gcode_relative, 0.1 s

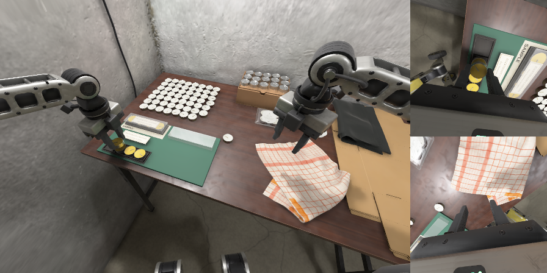R 378 -252 889, 0 0 -100, -85 -52 0, 50. L 497 248 809, 0 0 -100, 91 -42 0, 36. Base. Head -6 49. Camera 118 -8 1233, 66 -7 -75, -10 -100 0

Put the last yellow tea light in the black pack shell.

T2 G91 G1 X3.3 Y8.8 Z-4.0 A0.0 B0.0 C0.0 S32.2
